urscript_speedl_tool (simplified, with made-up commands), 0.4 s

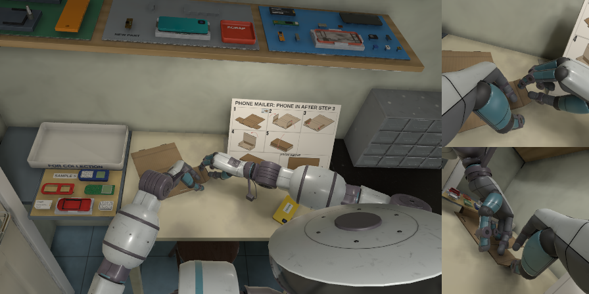R 66 1084 808, -53 81 27, -73 -59 35, 9, tips 14 37 152, 24 78 155, 9 54 93. L 36 1097 767, 71 70 8, 29 -18 -94, 18, tips 21 -30 153, 23 -84 154, 9 -54 92. Base. Camera 1122, 8 75 65, 99 -11 0

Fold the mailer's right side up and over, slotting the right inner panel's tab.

right: speedl(in_tool([0.007, 0.002, 0.007, -0.02, 0.00, 0.00]), a=5)
right: rq_move(243)
right: set_thumb([0.016, 0.006, -0.001])
right: set_index([0.000, 0.000, 0.000])
right: set_middle([0.000, 0.000, 0.000])
left: speedl(in_tool([0.000, 0.000, 0.000, 0.00, 0.00, 0.00]), a=5)
left: rq_move(208)
left: set_thumb([0.000, 0.000, 0.000])
left: set_index([-0.001, -0.006, 0.001])
left: set_middle([0.000, 0.000, 0.000])
set_base([0.000, 0.000, 0.000])
